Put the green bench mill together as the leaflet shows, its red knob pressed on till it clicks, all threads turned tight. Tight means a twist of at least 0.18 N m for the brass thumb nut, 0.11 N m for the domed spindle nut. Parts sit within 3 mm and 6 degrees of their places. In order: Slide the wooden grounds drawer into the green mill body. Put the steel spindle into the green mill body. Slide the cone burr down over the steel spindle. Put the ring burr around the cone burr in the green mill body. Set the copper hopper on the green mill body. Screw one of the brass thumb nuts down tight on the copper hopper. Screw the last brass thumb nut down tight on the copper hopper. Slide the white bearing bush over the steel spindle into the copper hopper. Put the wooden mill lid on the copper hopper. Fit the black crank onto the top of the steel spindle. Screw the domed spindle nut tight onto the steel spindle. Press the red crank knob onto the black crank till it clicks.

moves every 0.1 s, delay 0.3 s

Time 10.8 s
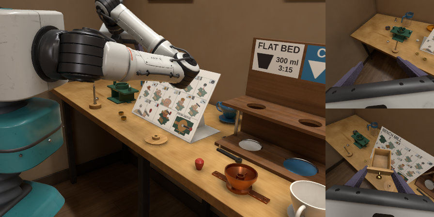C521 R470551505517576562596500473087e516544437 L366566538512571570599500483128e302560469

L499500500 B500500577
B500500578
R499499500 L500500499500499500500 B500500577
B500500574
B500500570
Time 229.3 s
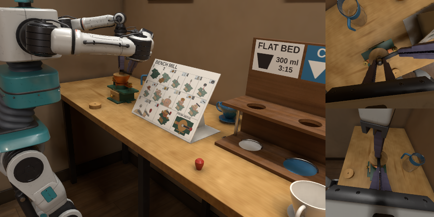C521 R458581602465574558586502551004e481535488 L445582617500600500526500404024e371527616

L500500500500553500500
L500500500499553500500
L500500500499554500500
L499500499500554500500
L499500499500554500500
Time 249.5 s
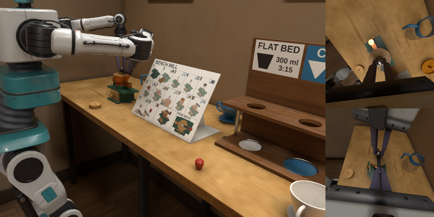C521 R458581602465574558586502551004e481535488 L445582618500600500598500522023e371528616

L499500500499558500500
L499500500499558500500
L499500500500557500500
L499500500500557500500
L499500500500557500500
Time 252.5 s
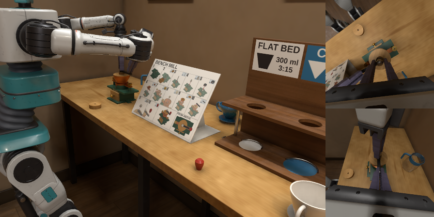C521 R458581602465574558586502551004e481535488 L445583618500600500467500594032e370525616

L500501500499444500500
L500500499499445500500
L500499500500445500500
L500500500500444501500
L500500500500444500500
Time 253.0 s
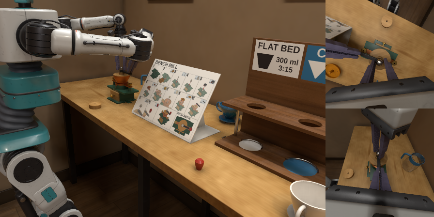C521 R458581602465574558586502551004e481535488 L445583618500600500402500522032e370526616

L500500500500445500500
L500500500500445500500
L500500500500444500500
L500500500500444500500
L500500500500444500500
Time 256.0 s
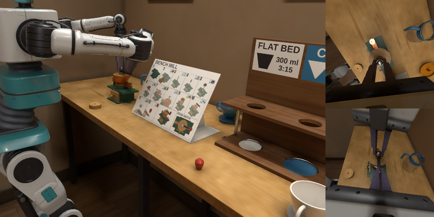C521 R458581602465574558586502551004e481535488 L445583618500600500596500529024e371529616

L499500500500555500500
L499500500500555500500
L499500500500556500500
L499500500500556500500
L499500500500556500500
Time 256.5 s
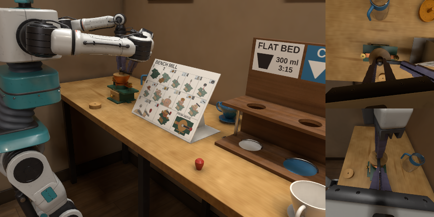C521 R458581602465574558586502551004e481535488 L445583618500600500572500430024e371528616

L499500500500556500500
L499500500500555500500
L499500500500555500500
L499500500499556501500
L499500501500556501500
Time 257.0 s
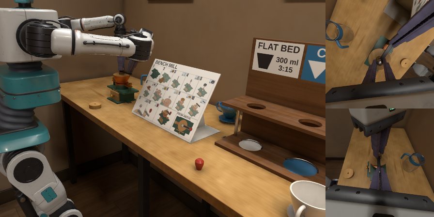C521 R458581602465574558586501551004e481535488 L445583617501600501474501404024e370527616

R500500500500500500500 L499500501500556500500
R500500500 L499500501500556500500
L499500501500556500500
L499500501500556500500
L499500500500556500500
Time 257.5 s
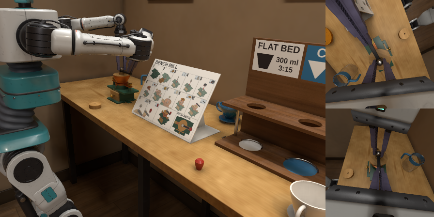C521 R458581602465574558586501551004e481535488 L445583617500600500403500476024e370526616

L499501500500556500500
L498501500500557501500
L499501501501557500500
L500501501501544500500
L500500500500522500500
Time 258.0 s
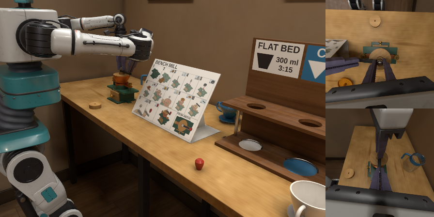C521 R457581601465574557586502551004e481535488 L445583617501600500431501572024e370526616

hold
L501500499500502500500
hold
hold
L501500500500501500512
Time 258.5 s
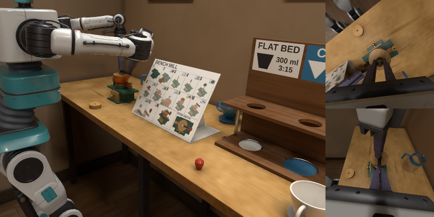C521 R457581601464574557586502551004e481535488 L444583618500600500474500597024e370526616

hold
hold
hold
L500501500
hold
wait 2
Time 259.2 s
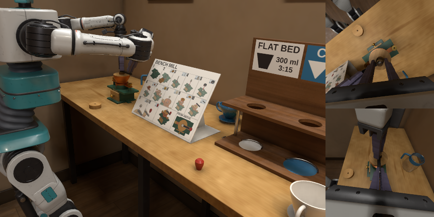C521 R458581602465574558586501551004e481535488 L445583617500600500475500597036e370526616

R500500500500500500532
hold
hold
hold
hold
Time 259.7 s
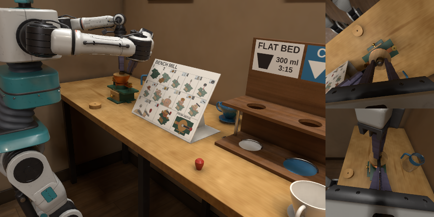C521 R458581602465574558586501551004e481535488 L445583617500600500475500597036e370526616

hold
hold
hold
R504488493 L500484500
R509476485500502500516 L500470500500499500500
R517477472500510500500 L498467500499490502500
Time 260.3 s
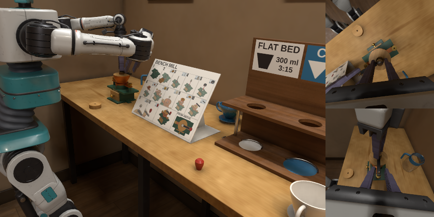C521 R458581602465574558586501551036e481535488 L445583618500600500475500597036e370526616

R523486461500518500500 L495474501498481504500
R528496454501525500500 L494484501498474506500
R529502450501530500500 L493494501497469507500e505491495
R528505448501531501500 L493499502496467506500e503491497
R528506447500531501500 L493500502495467505500e500495499
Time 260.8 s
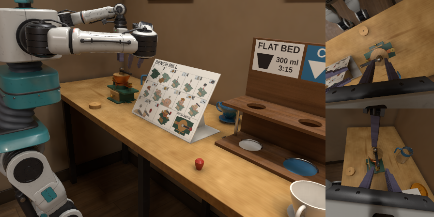C521 R467572588478574564595500532050e486530473 L443570618497600498456500590036e372520615

R529506447500532501500 L494500501494467504500
R530506446500532500500 L494500501494467504500
R530507445500532500500 L495500501493468503500
R530508444500532500500 L496499501493468502500
R530509444500532500500 L496499502493467501500
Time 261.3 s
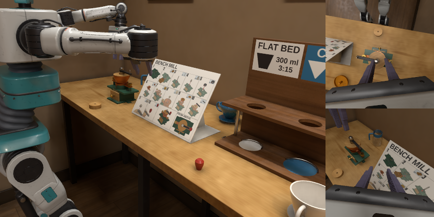C521 R483575558518572567596501473052e488526442 L440569619492598484412500547036e373517613

R529511443500533499500e493501479 L496499502493467500500
R529513442499533499500 L497499502493467499500
R529513442499533500500 L498499502493467499500
R528515442499533500500 L498499503493467498500
R526517441499533499500 L498499504494467497500
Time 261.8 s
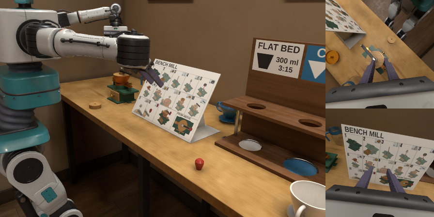C521 R499579527554570546564501423052e483529424 L437568619505595469401500486036e365520618

R525518441499533499500 L498499504494468496500
R524519441498533500500e498503496 L498498505494468495500
R524520441498532500500e498501498 L498498506495467494500
R522520442499532499500 L498499507496467494500
R521520443499532499500 L497499507496467494500
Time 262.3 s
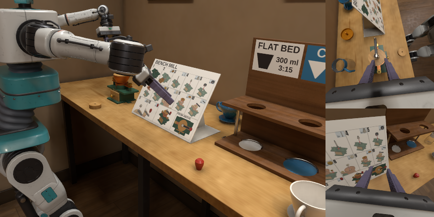C521 R513588495571570507508502400052e479532417 L436568621530590469428500430036e347524624

R520519443499532499500 L497499507497467493500
R519518443499532499500 L497499508498467493500
R518519445499531500500 L496498509499467493500
R516518453499526500500 L496498509500467493500
R513517463499520500500 L495499509501467494500
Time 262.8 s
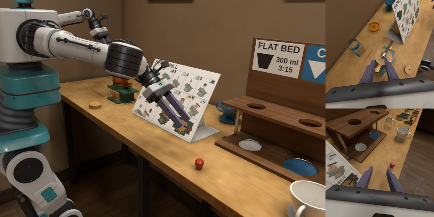C521 R525598463563569463449501414052e478534415 L435567625555583492484501401036e326526624

R511516475500511499500 L493499510502467494500
R508516485 L493498511502468493500
R504510493500500500500 L494498509502472494500
L495498507503477496500
L497499505502487498500
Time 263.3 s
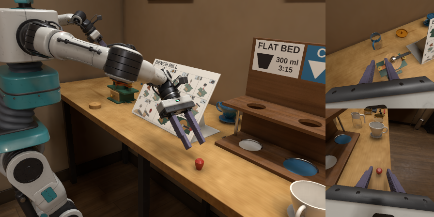C521 R533608442545568442421500439052e477536415 L432566630559575530545501411036e318526623

hold
L499501500500499500500
hold
R501500500
R501502500 L500500500
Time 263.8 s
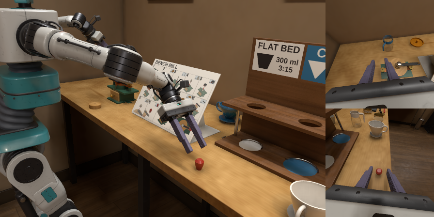C521 R533610441545568442421500439052e477537415 L430565633552571548567500426036e324527624

R503509498
R506516495
R506520494e502502504
R505519494
R505517495
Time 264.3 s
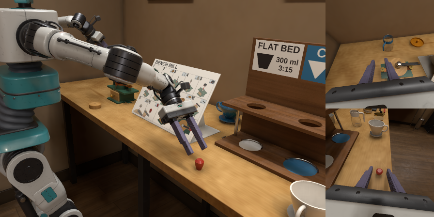C521 R534612440545568442421500439052e477537415 L430565633552571548568500426036e324527624

R504516494
R502509497
R500503499
hold
hold
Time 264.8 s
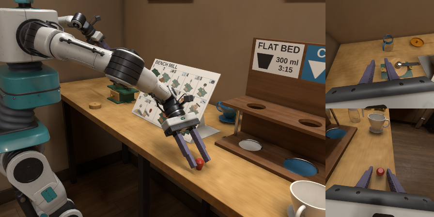C521 R537622437545568442421500439052e478539417 L430565633552571548568500426036e324527624

R500500500500500500460
R500499500500500500460
R500499500500500500460
hold
R500500500500500500460
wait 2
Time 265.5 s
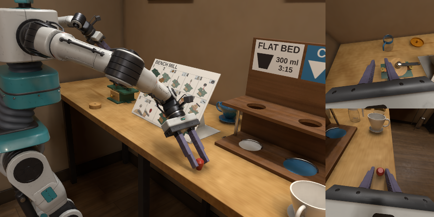C521 R537622437545568442421500439030e478539417 L430565633552571548568500426036e324527624

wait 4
R500486501
R498472504500498500500
R492469519500492500500
R485474536500484500500
R480479547499479500500
R478482552500477500500
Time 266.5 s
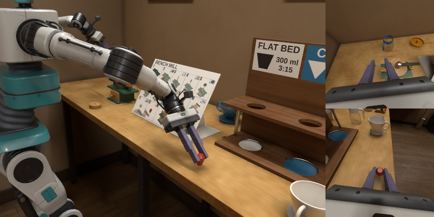C521 R536616438546568443422500438028e477537415 L430565633552571548568500426036e324527624

R477484554500476500500
R476485555500476500500e507498512
R476484555500476500500
R475484555500475500500
R475484555500475500500
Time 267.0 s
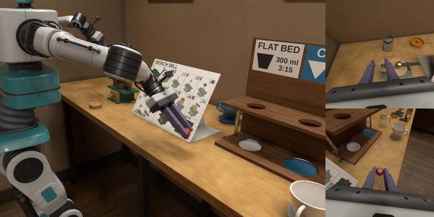C521 R526604463564568465452500413028e477536415 L430565633552571548568500426036e324527624

R474484555500476500500
R474484555500476501500e509496521
R473485555500475501500e508495522
R473484555500475500500e508496520
R472484555501475500500e507495521
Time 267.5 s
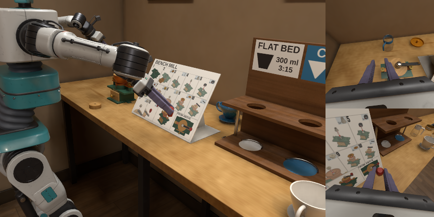C521 R512595494574568497496500400028e482536424 L430565633552571548568500426036e324527624

R471484555501475501500
R471484555500475500500
R471484555500476500500
R470484554501476500500e504491524
R470483554501475500500e503489522
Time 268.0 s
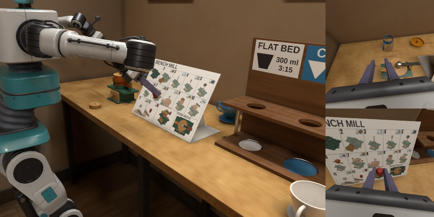C521 R496586524566568531543500410028e486533437 L430565633552571548568500426036e324527624

R470484553500475501500e502489523
R469484553500475501500
R469483553501475500500
R469483552501475500500
R469484551500475501500e497489528
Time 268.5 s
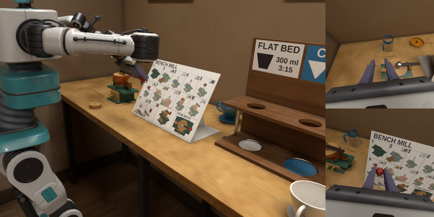C521 R480577555545568557579499439028e489529452 L430565633552571548568500426036e324527624

R471486548501477501500e495490530
R475491542501480500500e495494526
R485504525501488500500
R495514509
R500512501500499500500
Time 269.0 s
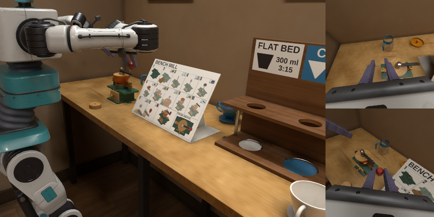C521 R462568583514569571598500481028e487524468 L430565633552570548568500426036e324526624

hold
hold
hold
hold
hold
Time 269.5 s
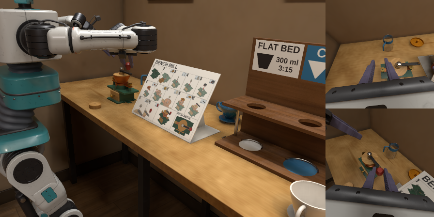C521 R458572590506568573600500493028e486526473 L430565633552571548568500426036e324527624

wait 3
R501501508
R501501516
R500502519
R500502519501501500500
R501501517
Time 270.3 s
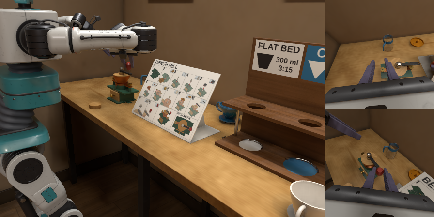C521 R459572592506568573600500492028e486526474 L430565633552571548568500426036e324527624

R501501514
R500501508
hold
R500500500
hold
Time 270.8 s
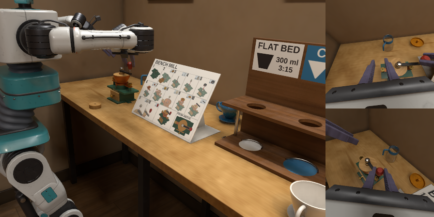C521 R459573601506568573600500492028e484527482 L430565633552571548568500426036e324527624

hold
R500502500
R500505500
R500506500
R500505500
R500505500
R500506500
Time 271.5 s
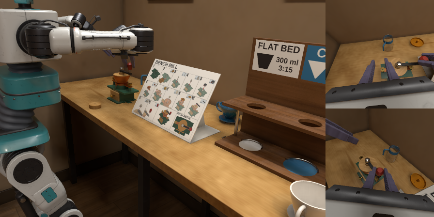C521 R459574601506568573600500492028e483528482 L430565633552571548568500426036e324527624

R500506500
R500506500
R500506500
R500505500
hold
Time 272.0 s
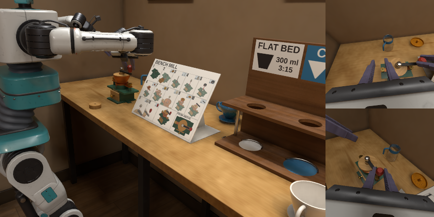C521 R459577601506568573600500492028e483529483 L430565633552571548568500426036e324527624

hold
R500506500
R500509500
R500511500
R500513500
hold
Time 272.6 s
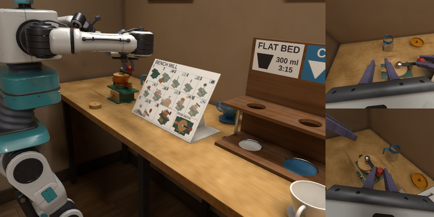C521 R459578601507567574600499492028e483531482 L430565633552571548568500426036e324527624

R499513500
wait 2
R499510501
R499507501
R499503500497500501500e499495503
R499501500e499494503
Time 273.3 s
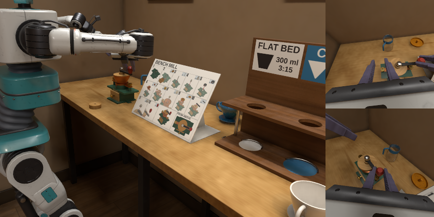C521 R459579601507566575600499492028e484532482 L430565633552570548568500426036e324527624

R500499501e499495503
R501498501
R501498501
hold
hold
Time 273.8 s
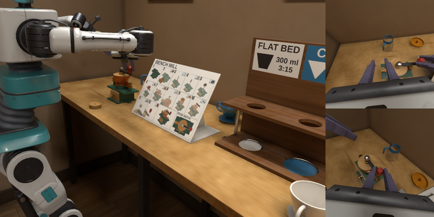C521 R459578602506568573600500492028e483530483 L430565633552571548568500426036e324527624

hold
hold
R501500500
R501501500501500500515
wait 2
R500501500
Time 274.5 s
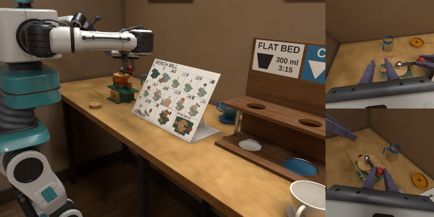C521 R460578602506568573600500492028e483529483 L430565633552571548568500426036e324527624

hold
hold
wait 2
R499488492
R498475482
R495467470
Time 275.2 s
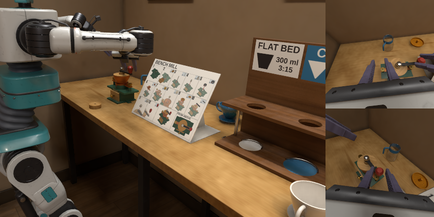C521 R460579602506568573600500492043e483530483 L430565633552571548568500426036e324527624

R490467462
R487470458
R486474458e504482471
R489480466499500500500
R492487477
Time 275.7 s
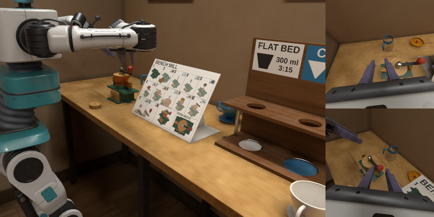C521 R457566590506568573600500492043e486523473 L430565633552571548567500426036e324527624

R496494489
R499499497
hold
R500500500
hold
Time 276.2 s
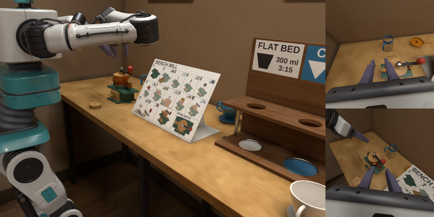C521 R452556574507568573600500491043e488517462 L430565633552571548568500426036e324527624

hold
hold
hold
hold
hold
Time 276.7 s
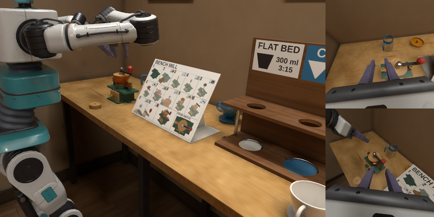C521 R452556574506568573600500492043e488517462 L430565633552571548568500426036e324527624

hold
hold
hold
hold
hold
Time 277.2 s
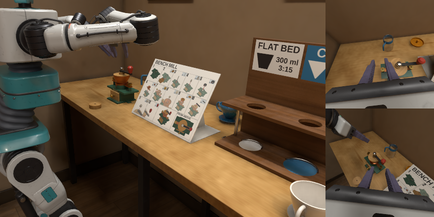C521 R452556574506568573600500492043e488517462 L430565633552571548568500426036e324527624

done
